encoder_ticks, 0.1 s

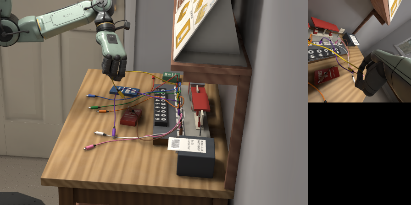R joints -5 -1 111 -43 -102 60, 473 -108 160, -13 -13 -98, 34 -94 7, 0, tips 23 48 129, 27 60 130, 8 54 76, -13 52 68. Torso joints 794. Camera 402 -1720 866, 12 89 -44, 99 -11 5
1994,2035,3308,1556,887,2727,0,23,48,129,27,60,130,8,54,76,-13,52,68,794

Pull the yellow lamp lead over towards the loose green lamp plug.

1916,1985,3351,1567,876,2737,0,23,54,126,27,55,127,8,53,76,-13,52,68,794
